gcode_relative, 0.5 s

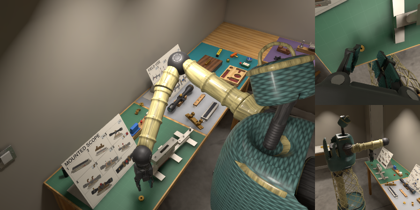R 513 71 121, 0 -2 -100, -63 -77 2, 47. Base. Camera 46 705 1347, 39 -63 -66, -85 -53 1

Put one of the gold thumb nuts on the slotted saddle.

G91 G1 X6.6 Y16.5 Z-26.1 A0.5 B0.1 C2.3 S46.8
